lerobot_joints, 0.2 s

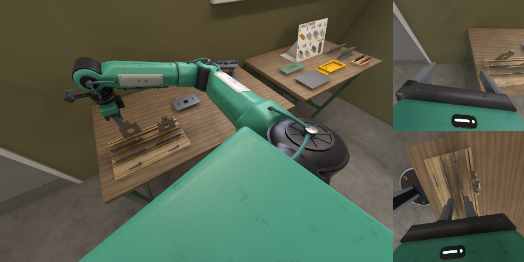R joints 79 22 -74 98 -100 101 -3, 579 -38 212, 4 3 -100, 97 -25 3, 28. L joints 21 50 6 129 -119 86 7, 556 357 298, 73 -28 -63, -40 -92 -5, 110. Torso joints 713. Base. Head -41 54. Camera 111 -46 626, 45 -39 -81, -65 -76 0
{"right_j1.pos": 79.3, "right_j2.pos": 22.4, "right_j3.pos": -73.7, "right_j4.pos": 97.7, "right_j5.pos": -100.3, "right_j6.pos": 100.8, "right_j7.pos": -3.2, "right_grip.pos": 25, "left_j1.pos": 20.6, "left_j2.pos": 49.8, "left_j3.pos": 6.4, "left_j4.pos": 128.9, "left_j5.pos": -119.4, "left_j6.pos": 85.8, "left_j7.pos": 7.4, "left_grip.pos": 100, "t1.pos": 712.7, "forward.pos": 0.0, "left.pos": 0.0, "turn_left.pos": 0.0, "pan.pos": -40.6, "tilt.pos": 53.7}

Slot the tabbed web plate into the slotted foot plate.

{"right_j1.pos": 85.0, "right_j2.pos": 12.7, "right_j3.pos": -85.0, "right_j4.pos": 84.4, "right_j5.pos": -97.2, "right_j6.pos": 101.3, "right_j7.pos": -5.3, "right_grip.pos": 25, "left_j1.pos": 20.6, "left_j2.pos": 49.8, "left_j3.pos": 6.5, "left_j4.pos": 128.9, "left_j5.pos": -119.3, "left_j6.pos": 85.8, "left_j7.pos": 7.3, "left_grip.pos": 100, "t1.pos": 712.4, "forward.pos": 0.0, "left.pos": 0.0, "turn_left.pos": 0.0, "pan.pos": -40.6, "tilt.pos": 53.7}
